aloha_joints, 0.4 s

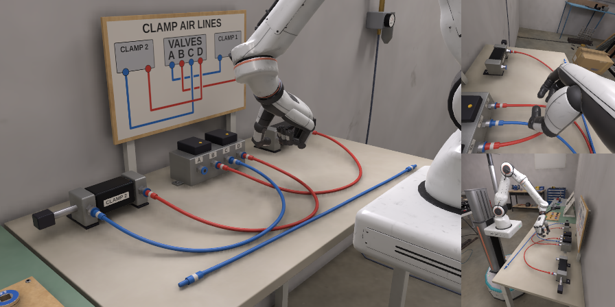R joints -16 16 126 -69 67 153, 529 -41 105, 39 -11 -92, -36 -93 -4, 10, tips 25 44 155, 25 90 157, 9 62 105, -14 57 94, -31 56 85. Torso joints 522. Base. Camera -125 802 473, 65 -68 -34, -72 -69 -1
[-0.287, 0.277, 2.206, -1.197, 1.173, 2.673, 0.08, 0.025, 0.044, 0.155, 0.025, 0.090, 0.157, 0.009, 0.062, 0.105, -0.014, 0.057, 0.094, -0.031, 0.056, 0.085, 0.522, 0.000, 0.000, 0.000]

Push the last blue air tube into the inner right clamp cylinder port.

[-0.185, 0.161, 2.351, -1.194, 1.104, 2.926, 0.08, 0.024, 0.044, 0.155, 0.024, 0.090, 0.156, 0.009, 0.062, 0.105, -0.014, 0.057, 0.094, -0.030, 0.056, 0.084, 0.522, 0.000, 0.000, 0.000]
